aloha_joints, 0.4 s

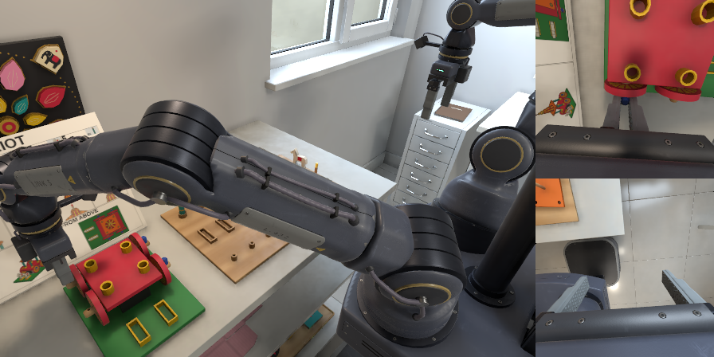R joints -5 -20 -10 121 -24 78 0, 251 -318 263, 0 0 -100, 0 -100 0, 110. L joints 37 49 10 52 -26 70 -114, 536 540 82, 1 0 -100, -100 0 -1, 11. Torso joints 485. Base. Camera -23 580 600, 57 -59 -57, -71 -71 3
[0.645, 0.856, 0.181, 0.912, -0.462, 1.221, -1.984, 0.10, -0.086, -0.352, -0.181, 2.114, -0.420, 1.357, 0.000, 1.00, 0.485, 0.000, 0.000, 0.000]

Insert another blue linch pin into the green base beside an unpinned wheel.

[0.645, 0.857, 0.182, 0.910, -0.460, 1.224, -1.986, 0.19, -0.086, -0.354, -0.181, 2.116, -0.421, 1.356, 0.000, 1.00, 0.485, 0.000, 0.000, 0.000]
